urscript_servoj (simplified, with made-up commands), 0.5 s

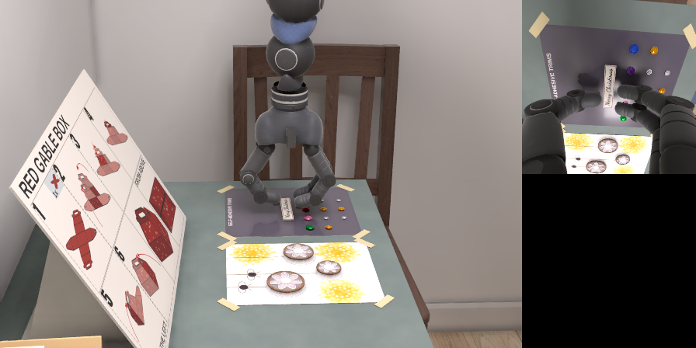R joints -18 112 -10 121 -55 4 -16, 492 -620 820, 0 1 -100, -76 65 1, 21, tips 0 -23 158, 15 21 159, -15 21 160. Torso joints 639. Base. Camera 1353 211 1426, -63 -65 -42, -72 69 1
servoj([-0.3177, 1.9496, -0.1734, 2.1085, -0.9531, 0.0671, -0.2758])
rq_move(220)
set_thumb([0.000, -0.023, 0.158])
set_index([0.015, 0.021, 0.159])
set_middle([-0.015, 0.021, 0.160])
set_torso([0.639])
set_base([0.000, 0.000, 0.0000])

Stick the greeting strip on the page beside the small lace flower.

servoj([-0.3119, 1.9455, -0.1928, 2.1064, -0.9507, 0.0575, -0.2852])
set_thumb([0.000, -0.022, 0.159])
set_index([0.015, 0.021, 0.160])
set_base([0.000, 0.000, -0.0007])
